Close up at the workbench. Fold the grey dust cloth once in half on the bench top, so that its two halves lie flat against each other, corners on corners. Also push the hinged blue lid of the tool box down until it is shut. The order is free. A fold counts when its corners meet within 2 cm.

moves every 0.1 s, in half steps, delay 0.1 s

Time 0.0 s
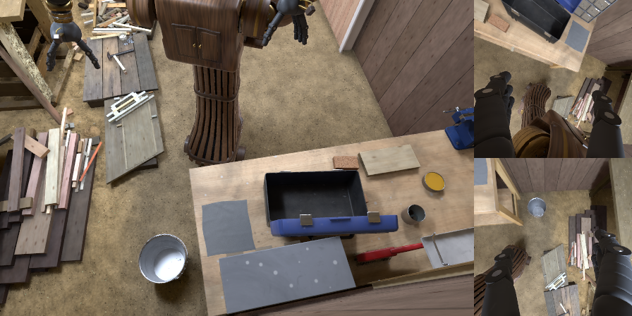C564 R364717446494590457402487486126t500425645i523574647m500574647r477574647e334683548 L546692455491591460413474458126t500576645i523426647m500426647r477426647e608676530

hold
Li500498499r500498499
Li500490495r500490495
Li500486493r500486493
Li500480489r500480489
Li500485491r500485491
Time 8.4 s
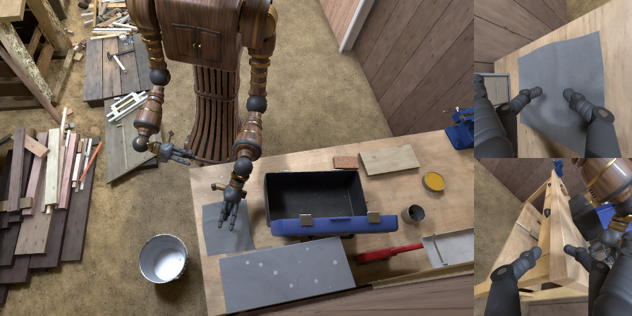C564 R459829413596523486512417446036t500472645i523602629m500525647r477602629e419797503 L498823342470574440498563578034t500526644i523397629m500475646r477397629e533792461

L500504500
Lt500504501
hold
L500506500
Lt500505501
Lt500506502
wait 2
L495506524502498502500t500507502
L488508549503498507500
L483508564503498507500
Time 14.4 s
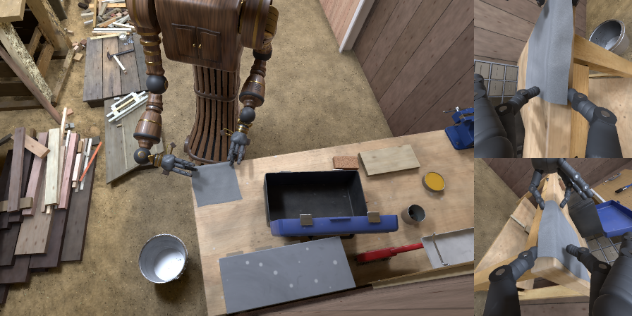C564 R461832399596522486513413452042t500469645i523602629m500529647r477602629e418792488 L505832407468542415493588546043t500531645i523397629m500471646r477397629e542789539

R502494502502502500500t500505500m500495500 L499492504506502499500t500495500m500505500
R499490504m500495500 L499488506508502500500t500495500
R497488504502500500500t500505500m500495500 L499488506506500499500t500495500m500505500
R497488505504500501500t500505500m500495500 L499486506506500499500t500495500m500505500
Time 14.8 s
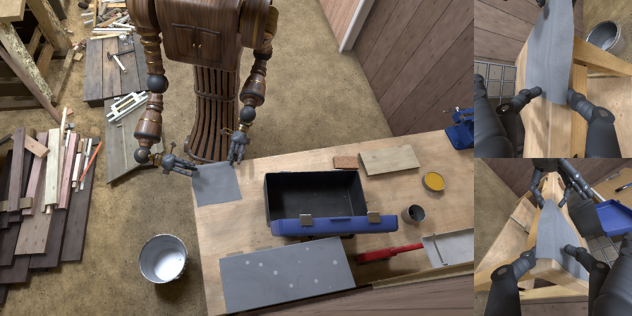C564 R462831399596522485512414451036t500472645i523602629m500526647r477602629e418793489 L505831408468545416493587549036t500528645i523397629m500474646r477397629e543789539

R499488506t500505500m500495500 L499484506506500501500t500495500
R499488506502500500500t500505500m500495500 L499486506506500501500t500495500m500505500
R499488506502500500500t500505500m500495500 L499486506506500499500t500495500m500504500
R499488504502500500500t500505500m500495500 L499488504506500499500t500495500m500504500
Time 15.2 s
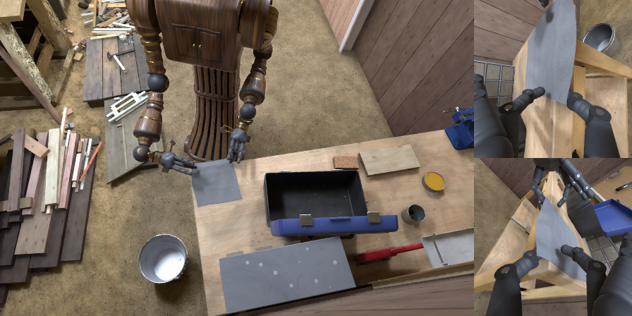C564 R461828400596523486513415449025t500477645i523602629m500520647r477602629e419793490 L504828409468548419493585553026t500522645i523397629m500479646r477397629e542789539

R500490502t500504500m500495500 L500490502506500501500t500495500m500505500
R501490504502500500500t500505500m500495500 L501490504506500501500t500495500
R501492504504500501500t500504500m500495500 L500490502506500499500t500495500m500505500
R498496500t500504500m500495500 Lt500495500m500505500
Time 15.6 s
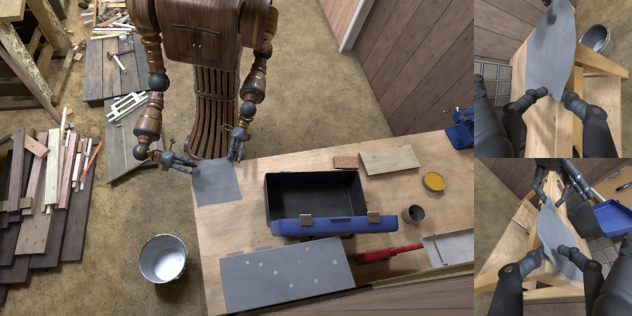C564 R461826401596524486513416448013t500483645i523602629m500514647r477602629e419794492 L505826410468553421492582557014t500516645i523397629m500485646r477397629e543789540

R496500497t500504500m500495500 L496498497502500500500t500495500m500505500
R498502500t500504500m500495500 L498500500t500495500m500505500
R499502504t500504500m500494500 L500502502t500495500m500505500
Rt500504500m500494500 L501502504t500495500m500505500
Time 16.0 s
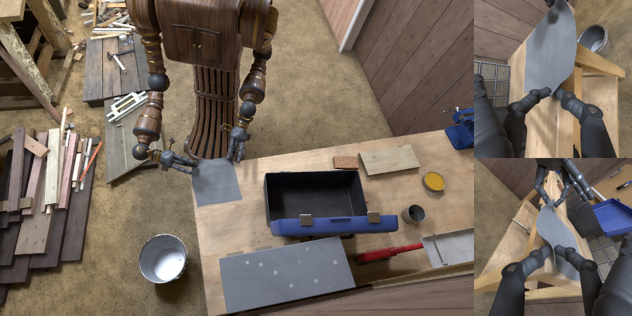C564 R461826401596524486514417446005t500487645i523602629m500509647r477602629e419794492 L504825410468554422493580559005t500512645i523397629m500490647r477397629e542789539

Rt500504500m500494499 Lt500495500m500505500
Rt500505500m500494499 Lt500494499m500506499
Rt500506500 Lt500493499m500508499
Rt500504498m500493497 Lt500495498m500507497
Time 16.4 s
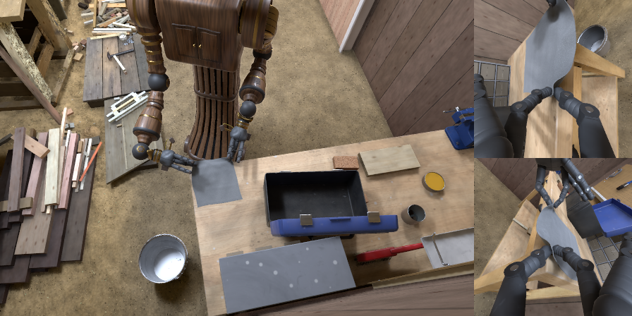C564 R461826401596524486514417446000t500489646i523602629m500506648r477602629e419794492 L504825410468554422493580559000t500509646i523397629m500492648r477397629e542789539

Rt500508496i500497503m500487494r500497503 Lt500492496i500503503m500512494r500503503
Rt500511495i500494505m500481491r500494505 Lt500488494i500506505m500518491r500506505
Rt500512495 Lt500488494i500506505m500519491r500506505
Ri500494505r500494505 L502500502i500506505r500506505
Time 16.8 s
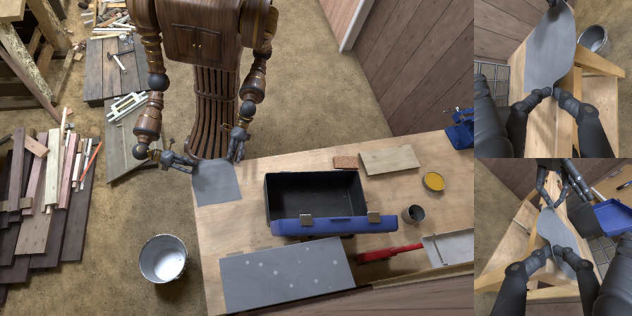C564 R461826401596524486514417446000t500489646i523599632m500506648r477599632e419794492 L504825410468554422493580559000t500508646i523401632m500492648r477401632e542789539

R502498502i500494505r500494505 Li500506505r500506505
Ri500493505r500493505 Li500506505r500506505
Ri500493505r500493505 L502498502i500507505r500507505
R502500498
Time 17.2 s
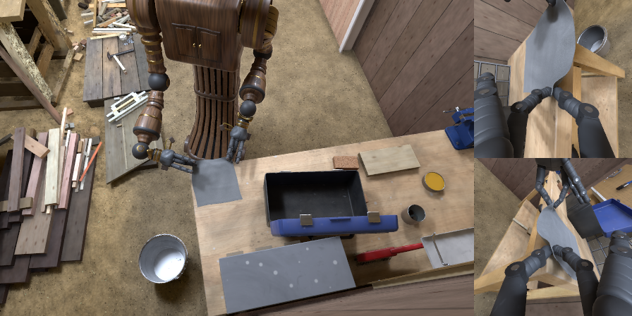C564 R461826402596524486513417446000t500489646i523591638m500506648r477591638e419794492 L504825411468554422493580559000t500508646i523408638m500492648r477408638e542789539

Ri500495503r500495503 L500500498
Ri500497502r500497502 Li500502501r500502501
Ri500497501r500497501 Li500502501r500502501
R500498500i500498501r500498501 L502496500502500500500i500502501r500502501
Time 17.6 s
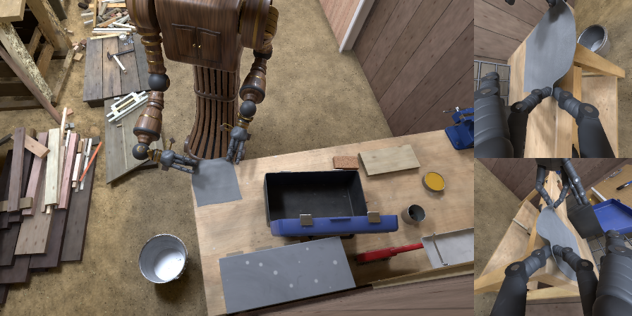C564 R461826401596524487514417446000t500489646i523587641m500506648r477587641e419794492 L504825410468554422493580559000t500508646i523412641m500492648r477412641e542789539

R499488496508498500500i500498501r500498501 L503486496510500502500i500503502r500503502
R498476489516496499500i500496502r500496502 L502474490516500503500i500503502r500503502
R500470482520496500500 L506468483522498502500
R502468478523498498500 L508464479528498502500i500501500r500501500
